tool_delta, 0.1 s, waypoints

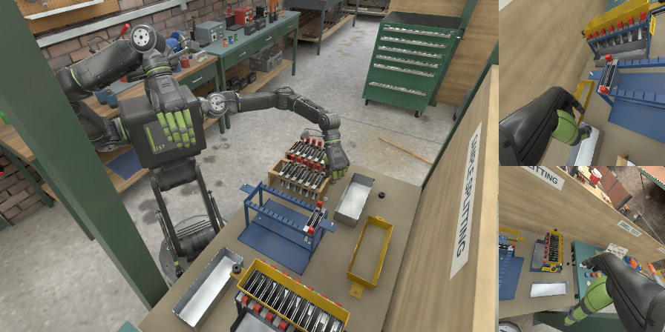R -190 399 598, 0 100 0, 45 0 -90, 96, tips 15 -12 123, 21 106 124, 4 106 125, -13 107 122, -28 104 102. L 283 773 776, 0 100 -1, -24 0 97, 15, tips 15 -26 124, 15 -68 125, 7 -43 71, -10 -41 65, -21 -39 59. Base. Camera 1024, -3 67 75, 100 5 0

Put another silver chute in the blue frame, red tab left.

R500500500500500500500 L468534502500500460501t500500500i499500500m500500503r500500501l500500499 B500501500
